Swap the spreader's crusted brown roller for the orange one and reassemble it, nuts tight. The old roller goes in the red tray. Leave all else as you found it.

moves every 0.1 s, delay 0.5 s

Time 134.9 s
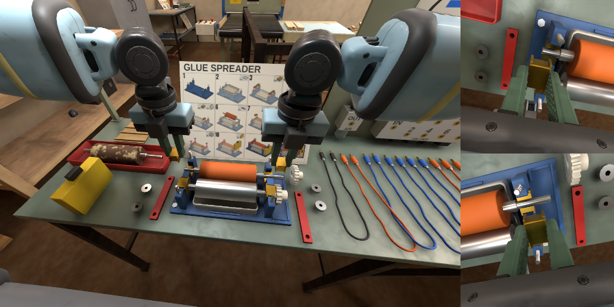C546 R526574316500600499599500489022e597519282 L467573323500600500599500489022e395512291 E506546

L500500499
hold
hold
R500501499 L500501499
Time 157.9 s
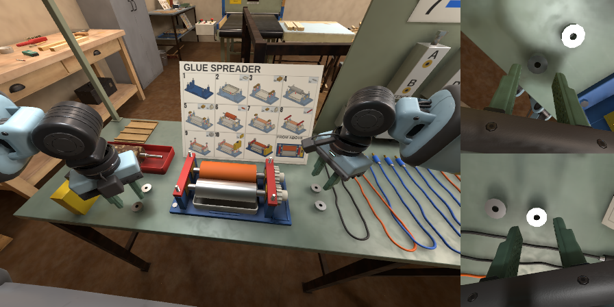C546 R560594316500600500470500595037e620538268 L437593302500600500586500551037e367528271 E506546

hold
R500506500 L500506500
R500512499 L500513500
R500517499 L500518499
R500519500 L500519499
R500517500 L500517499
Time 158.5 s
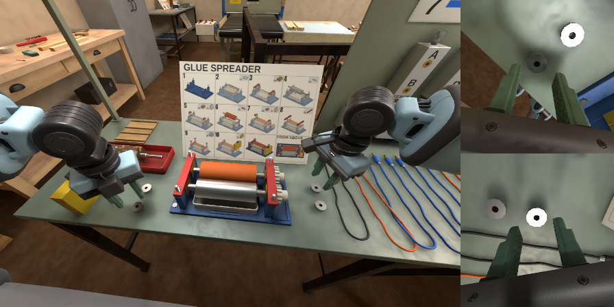C546 R560594316500600500470500596037e620538268 L437593302500600500586500551037e367527271 E506546

R500513500 L499513500
R500507500 L499507500
L500503500
hold
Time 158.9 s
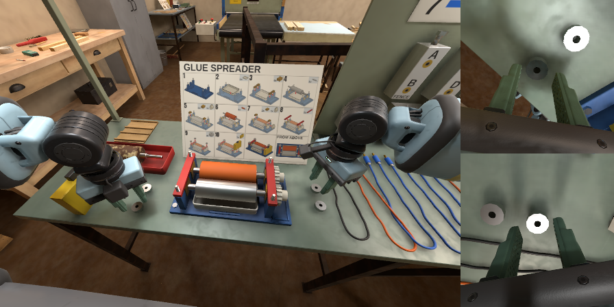C546 R560599316500600500470500596037e620540268 L437598302500600500586500551037e367529272 E506546

R500500500500500500463 L500500500500500500463
hold
hold
hold
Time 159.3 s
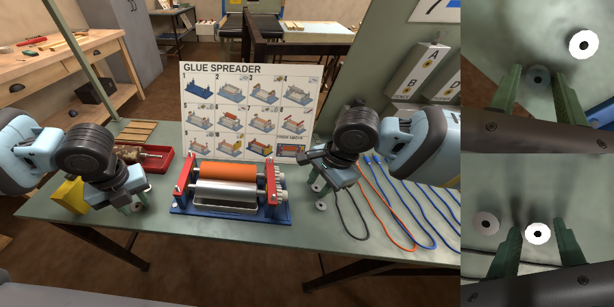C546 R560604316500600500470500596037e620543268 L437603302500600500586500551037e368532273 E506546

hold
hold
R500494500500499500500 L500493500
R500485500500495500500 L500484501500498500500
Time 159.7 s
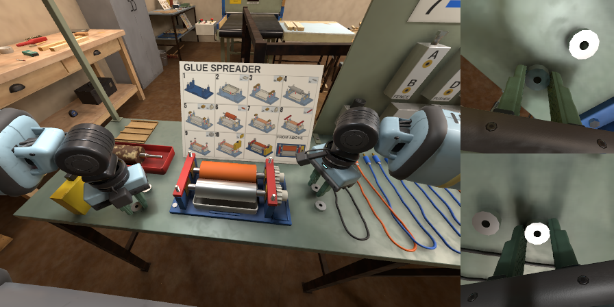C546 R560604316500600500471500596027e620543268 L437603302500600500586500551026e368532273 E506546

R500472500500482500500 L501471501500492500500e499487496
R500462500499468500500 L500461500500486500500e499484494
R500455501499459500500 L501454500500483500500e500481494
R497454501500456499500 L504453500500481500500
R490459503500454499500e491481507 L516458501500479500500
R481469505499453500500e485484513 L530468502500477500500
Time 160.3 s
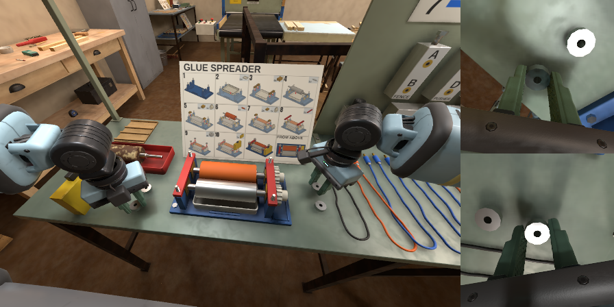C546 R560601316500600500467500595027e620542268 L437600302500600500585500552026e367531272 E506546

R469481508499453500500 L541481503500478500500
R460491511500454500500 L547493503500480500500e538477529
R455497512500455500500 L548500502500482500500e541480528
R454499512500455500500 L544502502500483499500e539486524
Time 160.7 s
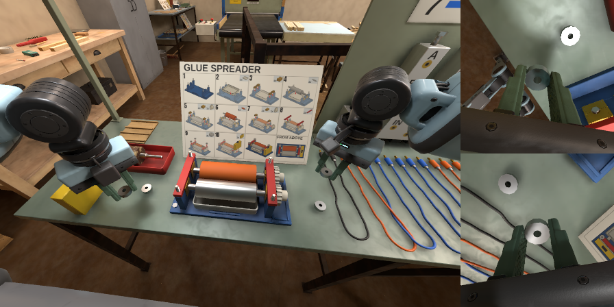C546 R560583317500600500422500562027e620535268 L438582302500600500570499571026e367523270 E506546

R455501511500457500500 L530506501500487499500e527493516
R459502510501460500500 L515509501500491499500
R473506506501469500500 L505508500500495499500
R487509503500480500500
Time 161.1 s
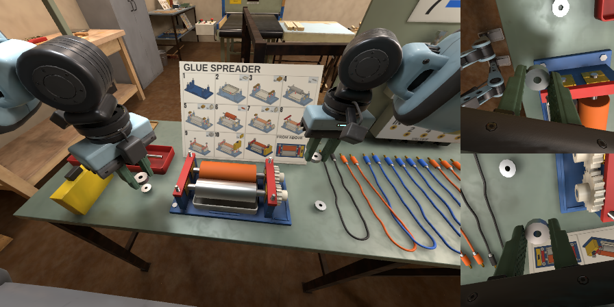C546 R547573320500600500400500497027e610530276 L454572303500600500544500590026e380513281 E506546

R497506501500491500500
hold
R500500500
hold
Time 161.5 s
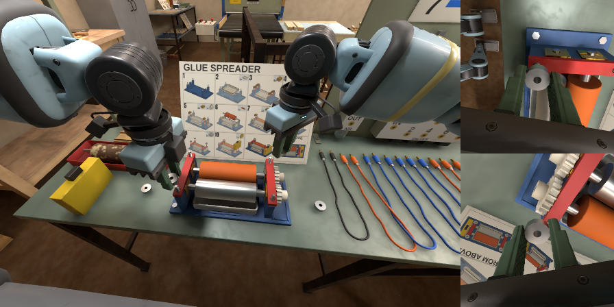C546 R528574324500600500422500438027e594530286 L467574303500600500525500597026e393509288 E506546

hold
R500501500 L501501500
R500503500 L502503499501500501500
R500504500 L501504499
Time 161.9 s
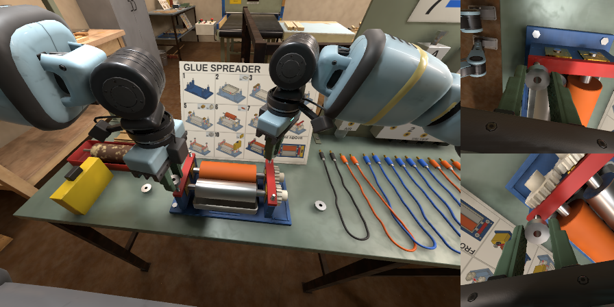C546 R525576325500600500435500424027e591532288 L468575303500600500524500597026e393509288 E506546

R500505500 L500504500500500500500
R500505500 L500505500
R500505500 L500505500
R500504500 L500505500
R501505500 L500505500
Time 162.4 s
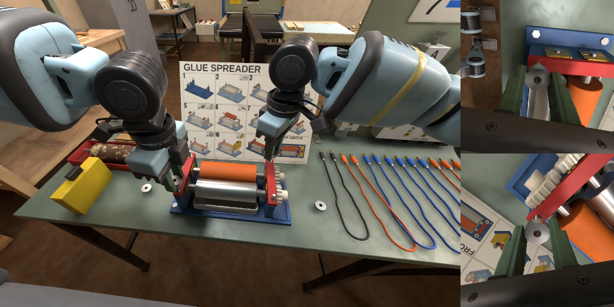C546 R525577325500600500435500424027e591532288 L468576303500600501524500597026e393509289 E506546

R500505500 L500505500
R500505500 L500505500
hold
hold
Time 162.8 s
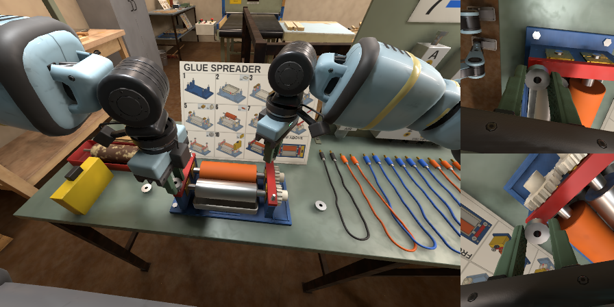C546 R525579325500600500435500424027e591534288 L468578303500600500524500597026e394510289 E506546

hold
R500501500500508500500e501496499 L500500500500508500500
R500501500500519500500 L500500500500519500500
R500501500501534501500 L500500500500535500500
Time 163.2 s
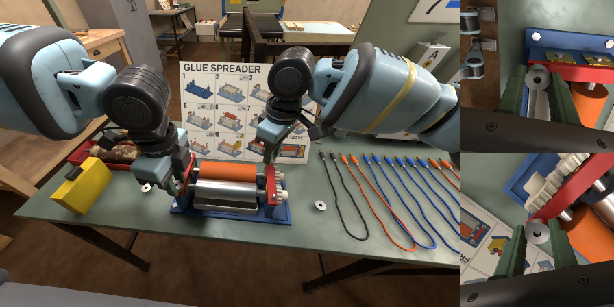C546 R525581325500600500434500424027e591535288 L468580303500600500524500597026e394511290 E506546

R500500500501548501500 L500500500500548500500e498508502
R499500500500555500500e499496500 L500500500500554500500
R499501500500556500500 L500500500500555500500
R499501500501556501500e500496499 L500500500500556500500e499508502
R499501500501556501500 L500500500499556500500
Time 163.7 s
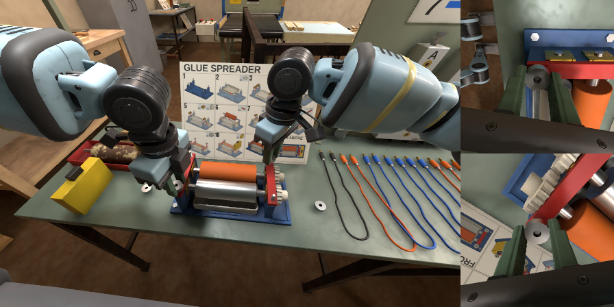C546 R525581325500600500428500430027e591534288 L468580303500600500532500595026e393512290 E506546

R499501500501555501500 L500500500499556500500
R499501500501555501500e500496499 L500500500500556500500e501507502
R499501500501556501500 L500501500500556500500
R499501500501556501500 L500501500500556500500
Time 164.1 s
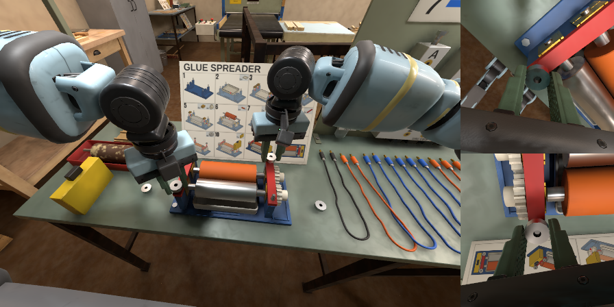C546 R525581325500600500400500505027e591533288 L468580303500600501591500542026e392516291 E506546

R499500501501556501500e501496499 L500501500500556500500e500507502
R499500501501556501500 L500501500500556500500
R499500501502556501500e501493499 L500501500500556500500
R499500501502555501500 L500501500500555500500e500504501
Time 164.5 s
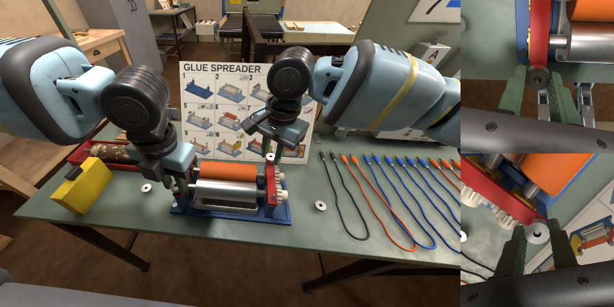C546 R525581325501600500436500577027e591531287 L468580303500600500592500460026e392519292 E506546

R500500501502556501500 L500501500500556500500
R500500501502556501500 L500501500500556500500
R500500501501556501500e501494498 L500501500500556500500
R500500501501556500500 L500501500500556501500e501506502
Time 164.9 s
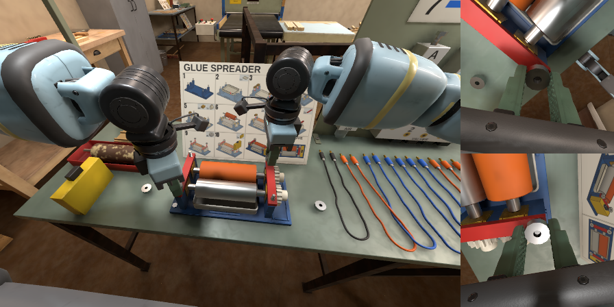C546 R525581325501600499515501599027e591530287 L468580303500600500532500405026e391523293 E506546

R500500501501556500500 L500501500500556500500
R500500501501556500500 L500501500500556500500e501504501
R500500501501556500500 L500501500500556501500
R500500501502556500500 L500501499499556500500
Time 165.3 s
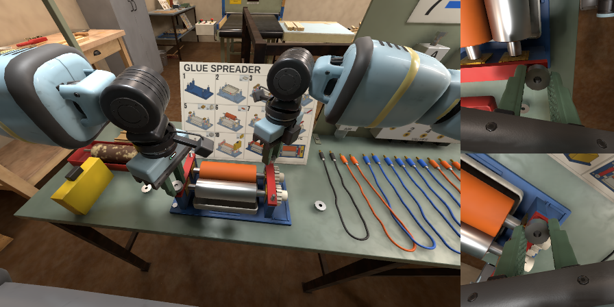C546 R525581325500600499583500556027e591528287 L468581303500600500451500413026e391526293 E506546

R500500501502556500500e500493498 L500501499499556500500e501505502
R500500500501556501500 L500501499500556501500
R500500500501556501500e499491498 L500501499500556500500
R500500500501552501510 L500501499500552501510
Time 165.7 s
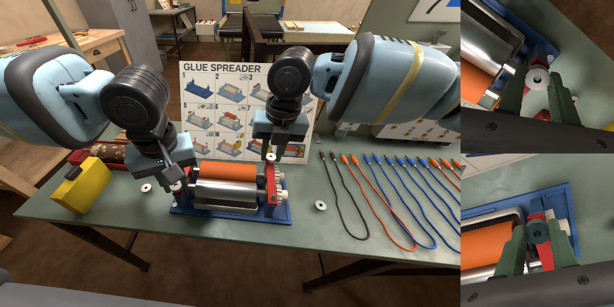C546 R525581325500600499597500475026e591525286 L468580303500600501402500478026e391528294 E506546

R500500501501532500508 L500501500500532501509
R501500501501511500500 L500501500499511500500
R500500500501502500500 L500500500500502500500
hold
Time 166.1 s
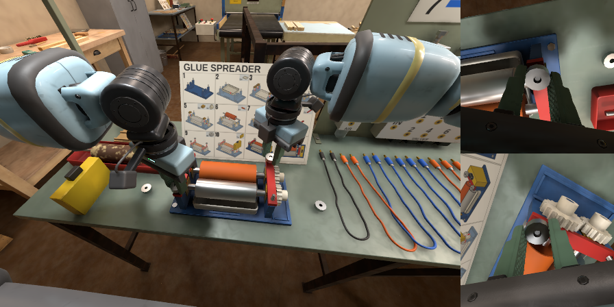C546 R525581325500600499546499411026e591522286 L468580303500600500419500558026e391530294 E506546

hold
hold
hold
hold
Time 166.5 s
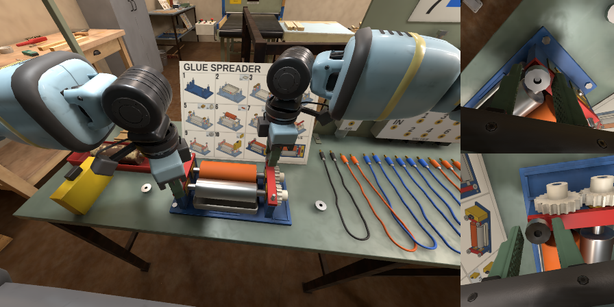C546 R525581325500600500498500400034e590520285 L468580303500600500456500590036e392532295 E506546

R500500500500477500500 L501499500500477500500e501495500
R500500500499453500500 L501499500500453500500
R500500500499444499500 L500500500500444500500e499494499
R500500500500444499500 L499500500500444500500
R500500500500444500500e501505501 L500500500501444500500e498492498
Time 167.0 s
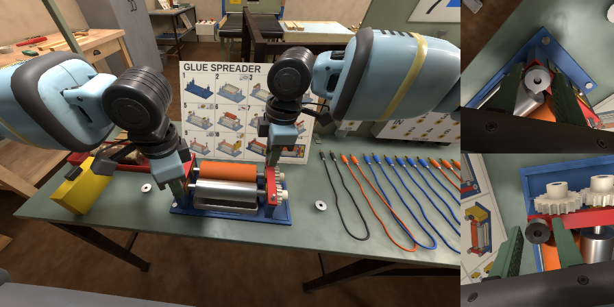C546 R525581325500600500498500400034e590520285 L468581303500600500456499590035e392532295 E506546

R500501500499445500500 L500500499501445500500
R500500500499445499500 L500499499500445500500
R500500500500445499500e500505501 L500500500500444500500e500494499
R499500500500444500500 L500500500500444500500
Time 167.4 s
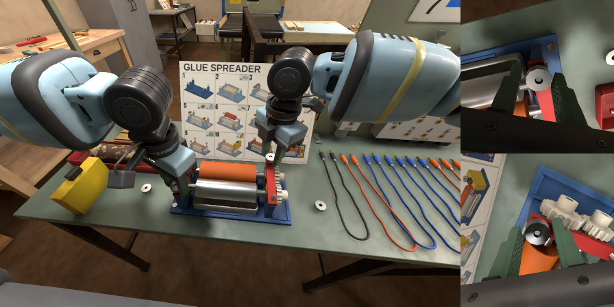C546 R525581325500600500559500420034e591523286 L468581303500600500411500545035e392531295 E506546

R500500500499444499500 L500500500500444500500e499492498
R501501500499444499500 L500500500500444500500
R500500500500444500500e500503501 L500500500501444500500
R500500500500444500500 L500500500501445500500
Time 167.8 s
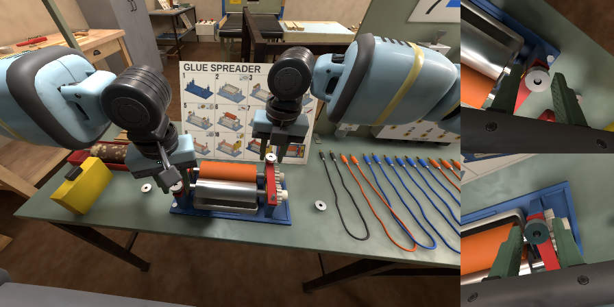C546 R525581325500600500599500490034e591526286 L468580303500600500407500464035e391528294 E506546

R500500500500444499500 L500500500500444500500e501491498
R500501500500445499500 L500500500500444500500
R500500500500444499500e499503501 L500499500500444500500
R500500500499444499500 L500500500500444500500
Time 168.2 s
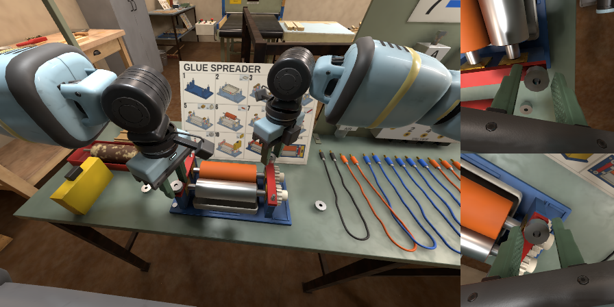C546 R525581325500600500581500559034e591528287 L468580303500600500455500411035e391525293 E506546

R500500500499444499500e499502500 L500500500500445500500e501492498
R500500500499444500500 L500500500500445499500
R500499500500445500500 L500500500501444500500
R500500500500445500500e500502500 L500500500500444500500e502492498
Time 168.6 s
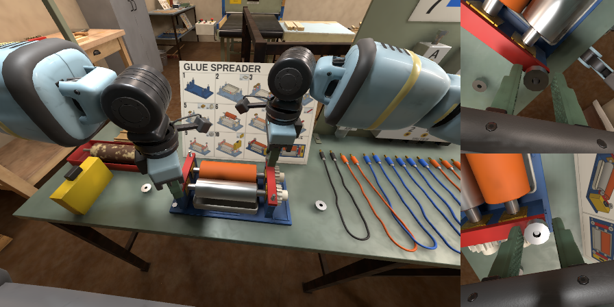C546 R525581325500600500500500600034e592530287 L468580303500600500546501411035e392522293 E506546

R500501500500444499500 L500500500500445500500
R500500500500444499500 L500500500500444500500e501490497
R499500500499444499500 L500500500501444500500
R500500500499445500500e500501500 L500499500501445500500
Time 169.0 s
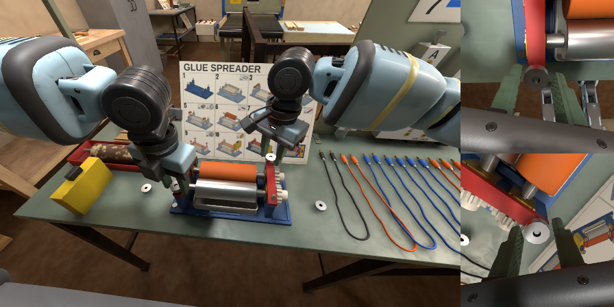C546 R525581325500600500425500566034e591531287 L468580303500600500597500474035e392519292 E506546

R500500500500449500500 L500500500500449499500
R500500500500467500500 L500500500500467499500
hold
L500500500
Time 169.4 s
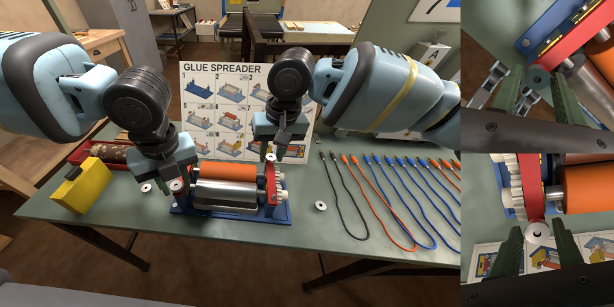C546 R525581325500600500401500489034e592533287 L468580303500600500584500555035e393515291 E506546

R500500500500500500465 L500500500500500500465
hold
L500500500
hold
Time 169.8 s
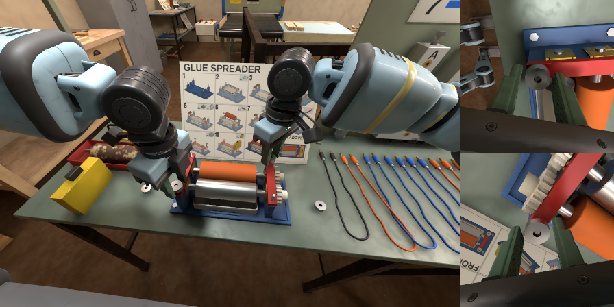C546 R525581325500600500424500435034e591534288 L468580303500600500538500593035e393513290 E506546

R500500500500504500500 L500500500500504500500
R500500500501524500500 L500500500500524500500e500500500
R500500500501544500500 L500500500500544500500
R500500500501553500500e501496499 L500500500500553501500
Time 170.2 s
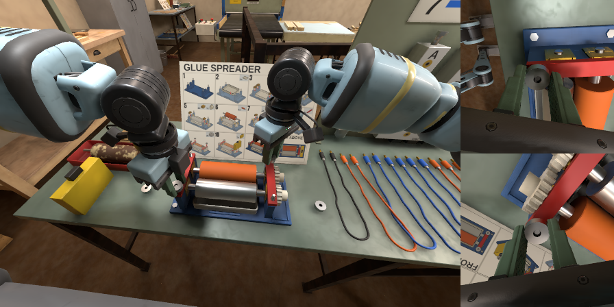C546 R525581325500600500425500434025e591534288 L468580303500600500538500593027e393513290 E506546

R500500500501555501500 L500500500500555500500
R500500500501556501500e501496499 L501500500500556500500e500509503
R500500500501556500500 L501500500500556501500
R500500500501556501500e500496499 L501500500500556500500e500507502
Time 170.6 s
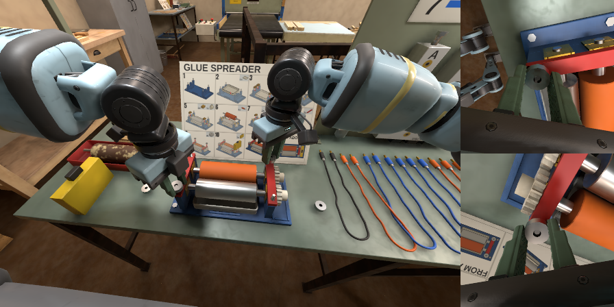C546 R525581325500600500411500455025e591534288 L468581303500600500559500581027e393513290 E506546

R500500500501556501500 L501500500499556500500
R499500500501556501500e501496499 L501500500500556500500
R499500500501556501500 L501500500500556500500e501506502
R499500500501556501500 L502500500500556500500
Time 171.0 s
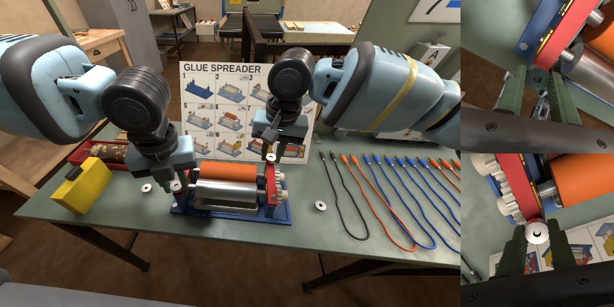C546 R525581325500600500406500535025e592533287 L468580303500600500599500512027e392517291 E506546

R500500500501556501500 L502500500500556500500
R500500500502556501500e501495499 L502500500500556500500e501505502
R499500500502555501500 L502500499500556500500
R499500501502556501500e500494500 L502500499500556500500
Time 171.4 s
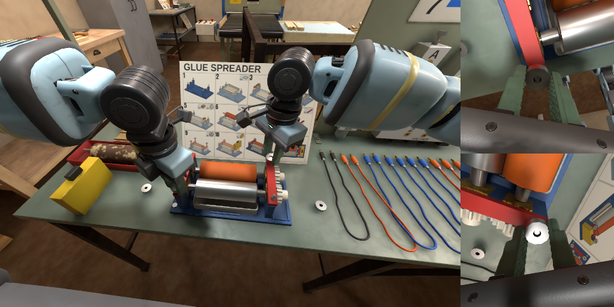C546 R525581325500600500463501593025e591531287 L468580303500600500575500434027e392520292 E506546

R500500501502556500500 L502500499499556500500
R500500501502556500500e500494499 L502500499499556500500e501506502
R500500501502556500500 L502500499499556500500
R500500501502555500500e499493499 L502500498499556500500
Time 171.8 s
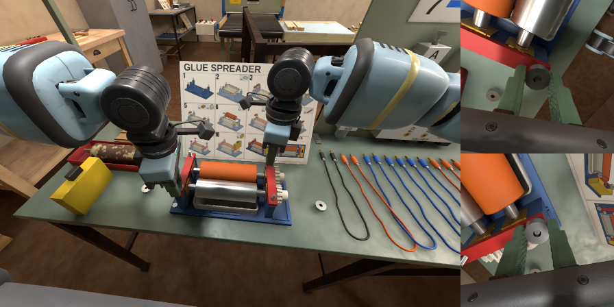C546 R525581325500600499544501590025e591529287 L468580303500600500501500400027e391523293 E506546

R500500501502555500500 L502500498499555500500
R500500501502556500500 L502500498499556500500e503505502
R500500501502556500500e500492498 L502500498499556501500
R500500501501556500500 L501500498499556501500
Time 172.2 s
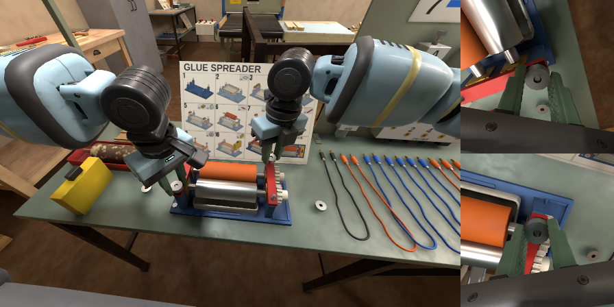C546 R525581325500600499596500527025e591527287 L468580303500600501426500432027e391526293 E506546

R501500501501556500500 L501500498499556501500e501505502
R501500501502556500500e499491498 L501500498499556501500
R501500501502552500510 L501500498499552500510
R501500501501532500500 L501500498499533500508
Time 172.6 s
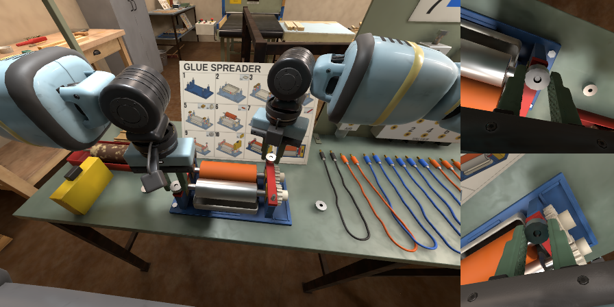C546 R525581325500600499585500447025e591525286 L468580303500600501400500509027e391529294 E506546

R501500500501512500500
R500500500 L500500500
L500501500500500500500
hold
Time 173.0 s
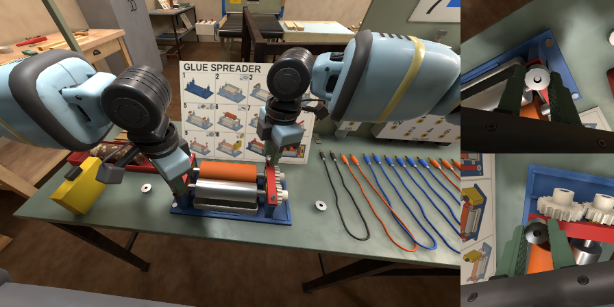C546 R525581325500600499518499402025e591522286 L468580303500600501439500580027e392531294 E506546

L500500500
hold
hold
R500500500500477500500 L500500500500477500500e499495499
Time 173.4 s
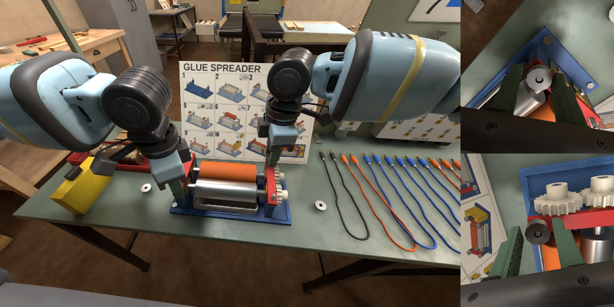C546 R525581325500600500498500400035e590521285 L468580303500600500456500590035e392532295 E506546

R500500500499454500500 L500500500500453500500
R500500500499445500500 L500500500501445500500
R500500500500444499500e502505500 L500500500500444500500e500494500
R500500500500444499500 L500500500500444500500
R500500500499444499500 L500499500500444500500e501493499
R500501500499444499500 L499500500500445500500
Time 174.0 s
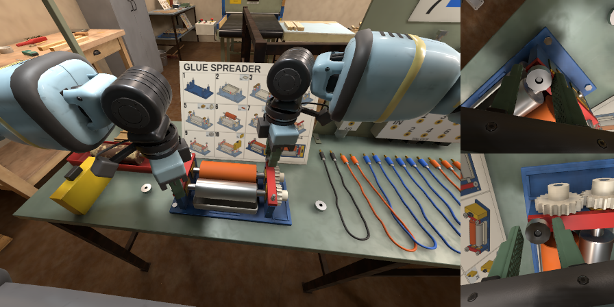C546 R525581325500600500512500401035e591521286 L468581303500600500445500583035e392532295 E506546

R500500500500444500500 L500500501500444500500e500491498
R500501499499445500500e502505500 L500501500500444500500
R500499500499444499500 L500499500500444501500
R500499500500444499500 L500499500500444500500
